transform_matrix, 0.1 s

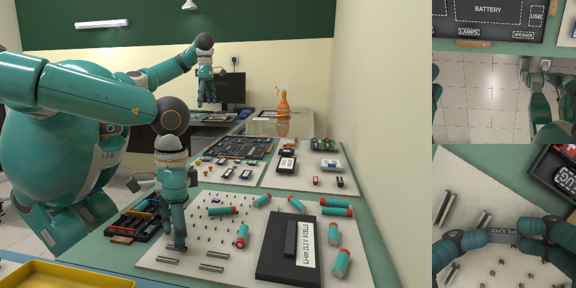R 535 -383 15, -1 0 -100, -56 83 0, 26, tips 0 -23 130, 12 19 130, -12 21 131. L 367 313 203, 0 0 -100, 0 -100 0, 126, tips 0 75 145, 12 -74 147, -12 -74 147. Base. Camera 767 -859 327, -29 93 -24, 96 29 -2
right matrix: -0.827 -0.563 -0.007 0.535 -0.563 0.827 -0.001 -0.383 0.006 0.003 -1.000 0.015; gripper: 0.026; thumb: 0.000 -0.023 0.130; index: 0.012 0.019 0.130; middle: -0.012 0.021 0.131
left matrix: 1.000 0.001 0.000 0.367 0.001 -1.000 0.000 0.313 0.000 0.000 -1.000 0.203; gripper: 0.126; thumb: 0.000 0.075 0.145; index: 0.012 -0.074 0.147; middle: -0.012 -0.074 0.147
base: 0.000 0.000 0.000

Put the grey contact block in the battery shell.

right matrix: -0.827 -0.563 -0.007 0.535 -0.563 0.827 -0.001 -0.383 0.007 0.003 -1.000 0.015; gripper: 0.025; thumb: 0.000 -0.022 0.128; index: 0.012 0.020 0.129; middle: -0.012 0.021 0.130
